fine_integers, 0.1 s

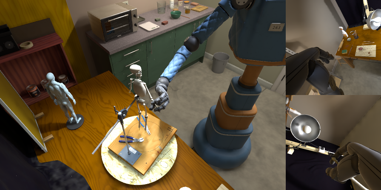R 515 -691 1174, 76 -65 -1, 58 68 44, 0, tips 24 38 123, 25 68 122, 6 32 91, -14 67 121. L 432 -7 1433, 0 0 -100, -100 0 0, 96, tips 17 13 122, 29 -106 123, 6 -107 125, -18 -107 121. Camera 1081 -654 1812, -71 -10 -70, -8 99 -6
51488,-69146,117430,8669,13223,-1925,0,2382,3846,12258,2549,6771,12169,560,3183,9064,-1438,6712,12082,43193,-709,143260,22213,-22206,-39,9600,1684,1261,12197,2906,-10596,12350,560,-10688,12460,-1799,-10703,12099

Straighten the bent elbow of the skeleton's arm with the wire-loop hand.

51451,-69274,117256,8659,13256,-1950,911,2258,2745,12387,2647,7347,12072,560,3485,8962,-1397,6700,12076,43194,-805,143257,22210,-22206,-52,9600,1684,1261,12197,2906,-10596,12350,560,-10688,12460,-1799,-10703,12099
